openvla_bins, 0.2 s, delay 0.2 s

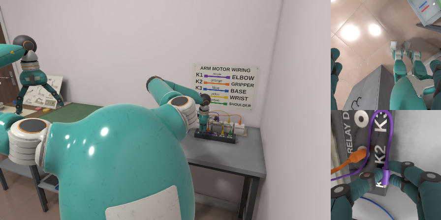R 236 138 1246, 8 83 55, -24 55 -80, 6, tips 0 -12 145, 12 11 147, -12 11 146. L -507 -18 812, 1 93 37, 91 -17 39, 126, tips 0 75 145, 12 -74 147, -12 -74 147. Base. Camera 1453, -1 -93 -36

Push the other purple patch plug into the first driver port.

128 130 129 128 128 128 0 128 127 129 128 128 128 128 129 128 128 128 128 128 128 128 255 128 128 128 128 128 128 128 128 128 128 128 128
